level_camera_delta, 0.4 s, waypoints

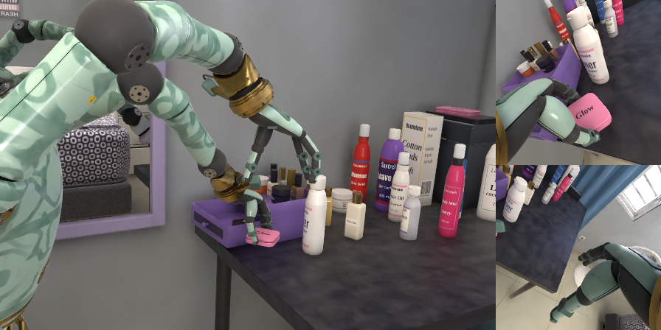R 56 193 707, 0 100 0, 96 0 27, 81, tips 13 -10 103, 18 89 104, 3 90 105. L 44 384 946, 30 95 -12, -39 0 -92, 55, tips 13 -6 104, 17 -74 105, 3 -74 106. Camera 450, 1 25 97, 100 -5 0

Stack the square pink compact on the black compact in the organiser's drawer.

R500500500500500500500 L448437575498446502485t501486499i500509500m500504500
